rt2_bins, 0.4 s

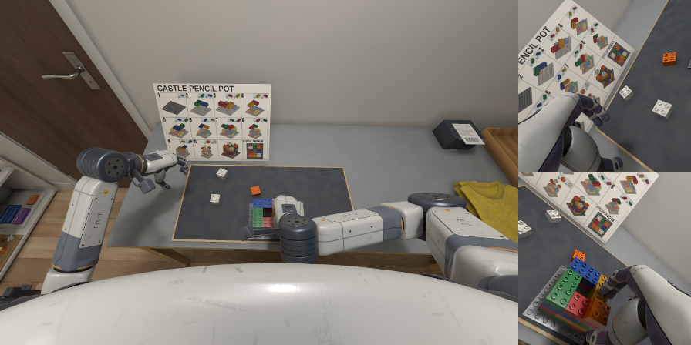R 316 -65 116, 1 1 -100, 100 -4 1, 55, tips 15 12 124, 23 81 126, 6 82 125, -10 40 60, -21 39 54. L 451 261 141, 0 0 -100, -82 57 -1, 54, tips 15 -12 125, 24 -81 125, 6 -81 125, -10 -40 66, -22 -39 60. Base. Head -1 58. Camera 119 -2 696, 53 -1 -85, -2 -100 0

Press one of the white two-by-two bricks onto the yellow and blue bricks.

0 157 114 144 128 128 142 109 128 128 128 128 128 128 128 128 128 128 128 129 128 129 130 137 115 132 128 130 86 111 128 128 128 128 128 128 128 128 128 128 128 128 128 128 128 128 128 128 128 128
